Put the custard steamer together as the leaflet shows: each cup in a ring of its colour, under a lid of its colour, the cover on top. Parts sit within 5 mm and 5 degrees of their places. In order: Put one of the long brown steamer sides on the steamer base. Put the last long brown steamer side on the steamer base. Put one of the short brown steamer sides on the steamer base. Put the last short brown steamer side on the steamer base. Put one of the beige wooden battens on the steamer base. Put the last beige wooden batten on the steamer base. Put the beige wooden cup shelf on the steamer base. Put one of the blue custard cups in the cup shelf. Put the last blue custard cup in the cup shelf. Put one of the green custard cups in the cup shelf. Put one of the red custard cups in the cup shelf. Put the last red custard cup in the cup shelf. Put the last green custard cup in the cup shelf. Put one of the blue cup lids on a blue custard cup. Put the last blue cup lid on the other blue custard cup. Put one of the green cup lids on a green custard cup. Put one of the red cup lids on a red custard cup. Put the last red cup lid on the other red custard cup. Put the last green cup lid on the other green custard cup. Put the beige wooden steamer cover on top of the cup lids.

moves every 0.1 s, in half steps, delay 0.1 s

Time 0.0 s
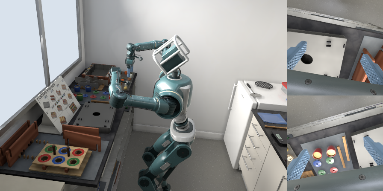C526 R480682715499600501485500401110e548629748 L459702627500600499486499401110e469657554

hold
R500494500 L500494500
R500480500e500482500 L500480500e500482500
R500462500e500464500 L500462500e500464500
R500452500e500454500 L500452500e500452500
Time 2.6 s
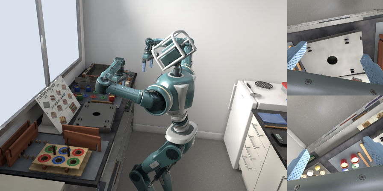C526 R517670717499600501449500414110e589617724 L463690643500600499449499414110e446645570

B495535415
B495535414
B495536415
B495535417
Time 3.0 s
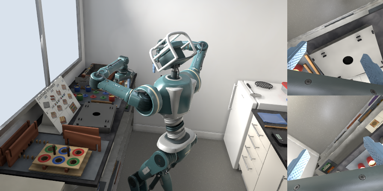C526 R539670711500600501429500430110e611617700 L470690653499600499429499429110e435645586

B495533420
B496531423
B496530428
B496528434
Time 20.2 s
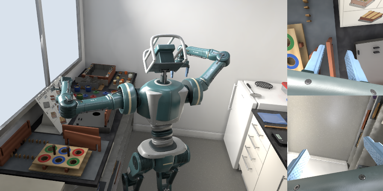C526 R573670685500600501405500468110e634617640 L375710597482598501535506593043e408661526

L435506452516432510500
L434504453517434509500
L432504452518434507500
L434502450518434507500e510506484
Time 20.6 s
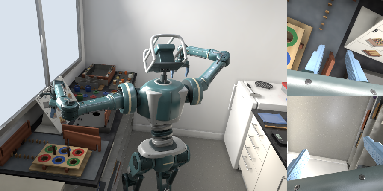C526 R573670685500600501405500468110e634617640 L361711587474597501487495599043e412660521

L435502452520434509500e509510486
L434504453523434509500e507510487
L435504452524434507500
L434504450524436507500
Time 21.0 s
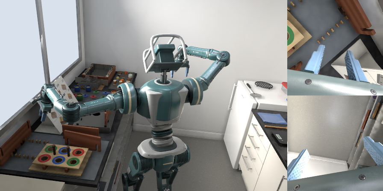C526 R573670685500600501405500468110e634617640 L346712575467594502439477576043e414662518

L434502453524436507500
L434502453527436507500
L434504453527438507500
L434514456527442507500
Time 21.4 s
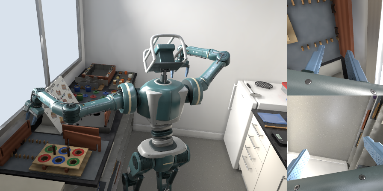C526 R573670685500600501405500468110e634617640 L334713566462592503417464541043e414662518

L438526463523450506500e489512517
L453536479513470504500
L470538493506488503500
L486524500
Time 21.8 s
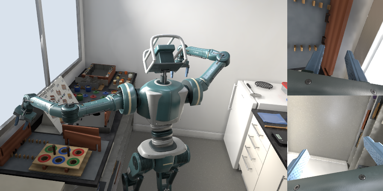C526 R573670685500600501405500468110e634617640 L322719560457590503410457510043e411664521

hold
hold
L501500501
L499504501
L492518503
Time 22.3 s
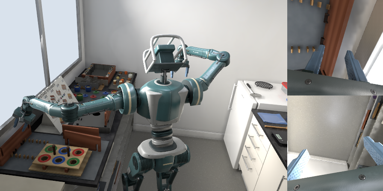C526 R573670685500600501405500468110e634617640 L322720560457590503410457510043e411664522

L483534503499502499500
L475554506
L469564506
L473554504
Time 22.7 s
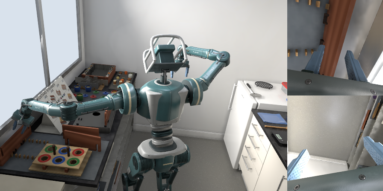C526 R573670685500600501405500468110e634617640 L319727560458590503410457511043e408664526

L482536501
L490518501
L497508500500500500460
L500504500499500496460
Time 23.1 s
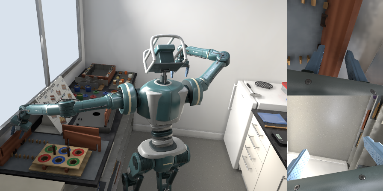C526 R573670685500600501405500468110e634617640 L314736561457590503410457511043e405665533

L503504497499500490461
L507502499497500480500
L508500500496500476500
L504500501497500483500
